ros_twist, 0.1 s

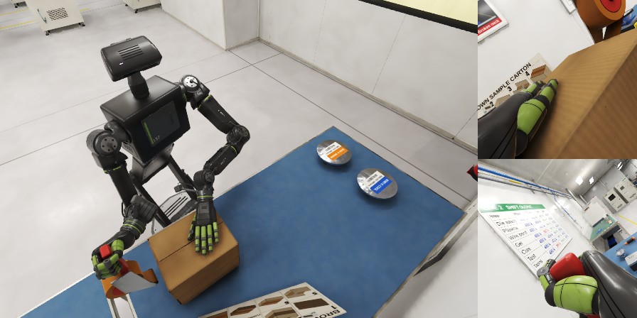R 481 -485 1206, 86 -50 -1, -48 -84 26, 0, tips 51 69 90, 19 33 75, 6 31 76, -8 27 75, -18 27 76. L 476 -196 949, 26 -30 -92, -61 68 -40, 31, tips 55 -104 75, 27 -144 96, 5 -155 100, -18 -146 96, -40 -123 83. Base. Camera 856 -420 1851, -43 51 -75, 79 61 -3

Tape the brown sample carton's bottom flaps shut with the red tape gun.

right_twist: {linear: {x: 0.000, y: 0.000, z: 0.000}, angular: {x: 0.00, y: 0.00, z: 0.00}}
right_gripper: {position: 0.000}
right_thumb: {thumb_x: 0.000, thumb_y: 0.000, thumb_z: 0.000}
right_index: {index_x: 0.000, index_y: 0.000, index_z: 0.000}
right_middle: {middle_x: 0.000, middle_y: 0.000, middle_z: 0.000}
right_ring: {ring_x: 0.000, ring_y: 0.000, ring_z: 0.000}
right_little: {little_x: 0.000, little_y: 0.000, little_z: 0.000}
left_twist: {linear: {x: 0.000, y: 0.000, z: 0.000}, angular: {x: 0.00, y: 0.00, z: 0.00}}
left_gripper: {position: 0.028}
left_thumb: {thumb_x: 0.000, thumb_y: 0.000, thumb_z: 0.000}
left_index: {index_x: 0.000, index_y: 0.000, index_z: 0.000}
left_middle: {middle_x: 0.000, middle_y: 0.000, middle_z: 0.000}
left_ring: {ring_x: 0.000, ring_y: 0.000, ring_z: 0.000}
left_little: {little_x: -0.002, little_y: -0.014, little_z: -0.025}
cmd_vel: {linear: {x: 0.000, y: 0.000}, angular: {z: 0.00}}
